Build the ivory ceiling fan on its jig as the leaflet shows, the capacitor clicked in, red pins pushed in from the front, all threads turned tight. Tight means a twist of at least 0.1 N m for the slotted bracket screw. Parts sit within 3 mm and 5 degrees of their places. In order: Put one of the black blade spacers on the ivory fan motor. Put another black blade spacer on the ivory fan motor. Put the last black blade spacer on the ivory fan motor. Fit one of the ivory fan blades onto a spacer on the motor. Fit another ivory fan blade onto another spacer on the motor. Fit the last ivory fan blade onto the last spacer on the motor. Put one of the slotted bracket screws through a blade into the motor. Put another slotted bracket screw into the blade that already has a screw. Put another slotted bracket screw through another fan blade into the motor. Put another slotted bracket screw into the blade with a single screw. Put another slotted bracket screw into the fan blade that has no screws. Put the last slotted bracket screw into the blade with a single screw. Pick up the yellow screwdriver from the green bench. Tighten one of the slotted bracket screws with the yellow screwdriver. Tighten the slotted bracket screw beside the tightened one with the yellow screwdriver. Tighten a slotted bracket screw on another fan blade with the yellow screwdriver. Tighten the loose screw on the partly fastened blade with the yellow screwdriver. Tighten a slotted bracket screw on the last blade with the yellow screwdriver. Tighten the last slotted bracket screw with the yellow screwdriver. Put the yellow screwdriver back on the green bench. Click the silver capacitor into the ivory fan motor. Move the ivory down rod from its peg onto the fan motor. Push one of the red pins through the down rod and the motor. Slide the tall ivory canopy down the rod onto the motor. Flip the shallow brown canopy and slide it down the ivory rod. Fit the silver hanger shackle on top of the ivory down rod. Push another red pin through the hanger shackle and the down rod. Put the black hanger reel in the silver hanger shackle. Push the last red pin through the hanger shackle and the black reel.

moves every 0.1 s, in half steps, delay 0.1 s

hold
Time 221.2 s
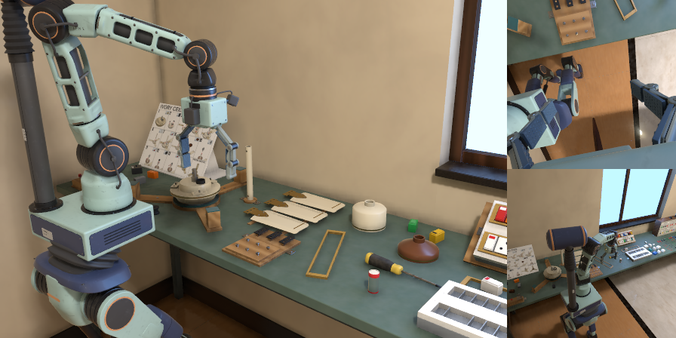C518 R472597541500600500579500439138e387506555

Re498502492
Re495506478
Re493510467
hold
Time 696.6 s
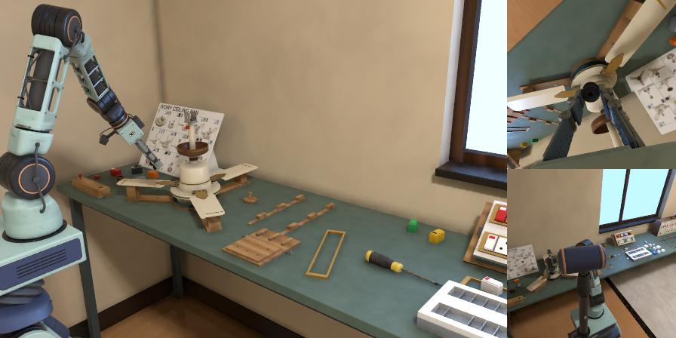C518 R415617658549576544446487583031e378507558

R539382528527484455500
R546386535525486459500
R554392542522486459500
R564400549520488463500
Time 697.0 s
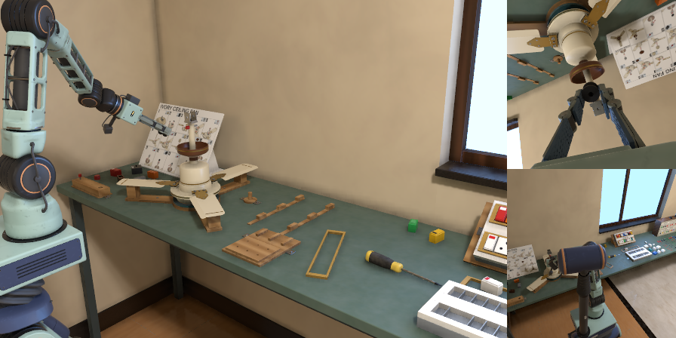C518 R425591665563547562433492574031e373505552

R566412553518490469500
R566438553516490475500
R558466550513492480500
R535502530508496488500
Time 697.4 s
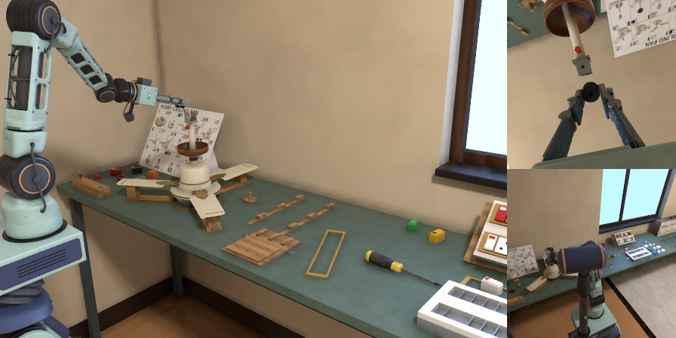C518 R439575676566525571427498568031e379507557

R512524510503498495500
R502522501
Re512504503
hold
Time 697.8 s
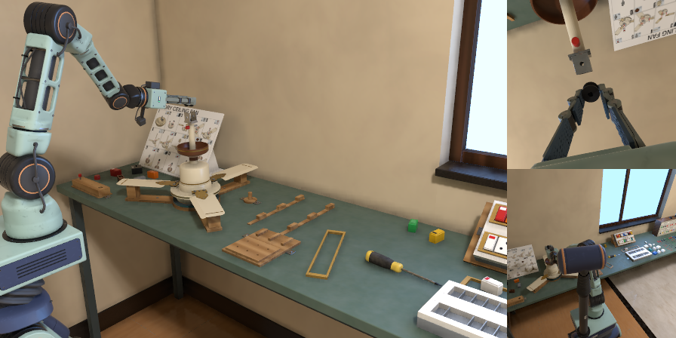C518 R442577678566520573426499567031e383508560

hold
hold
R500504500
R500510500
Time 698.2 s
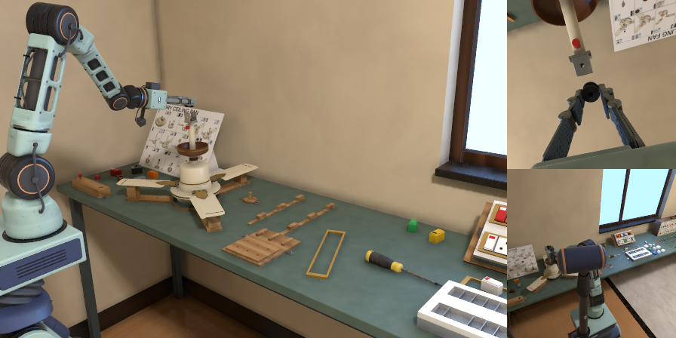C518 R442578678566520573426500567031e384509560

R500512500
R500512500
R502512501
R502512501500502500500
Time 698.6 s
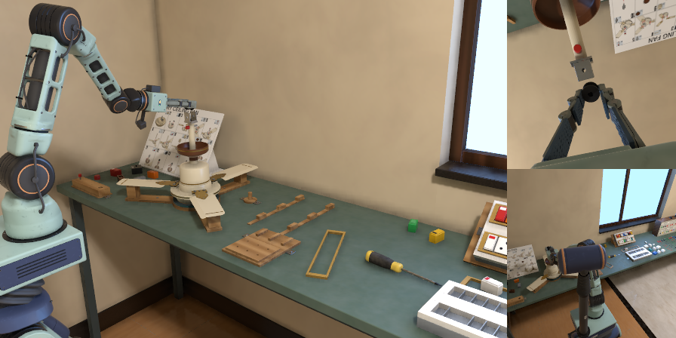C518 R442580678566520573426499567031e385509561

R503510502
R504506505501500498500
R504502505502500497500
R503504502507500493500
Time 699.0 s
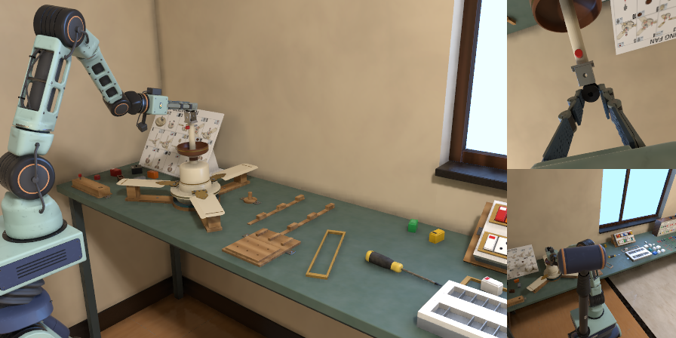C518 R443582679566519572426500568031e386510563

R498506499511500490500
R497508498512500489500
R497508498512500489500
R498508496512500489500
